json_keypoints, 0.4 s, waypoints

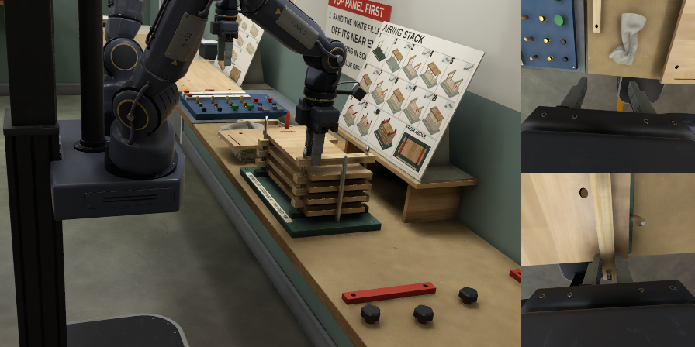R 405 -301 158, 0 0 -100, 1 -100 0, 21. L 401 391 227, 0 0 -100, 0 -100 0, 66. Base. Camera -154 -1463 606, 33 87 -36, 94 -33 8
{"right": {"points": [404.8, -301.9, 278.1, 404.8, -280.9, 158.2, 405.0, -321.9, 158.0]}, "left": {"points": [400.7, 391.4, 347.1, 401.1, 348.2, 227.2, 401.2, 434.2, 227.0]}, "base": [0.0, 0.0, 0.000]}

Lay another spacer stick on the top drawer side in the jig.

{"right": {"points": [404.7, -301.5, 265.3, 404.6, -273.0, 145.4, 404.9, -329.0, 145.2]}, "left": {"points": [400.6, 391.4, 347.1, 401.0, 348.3, 227.1, 401.0, 434.3, 227.1]}}
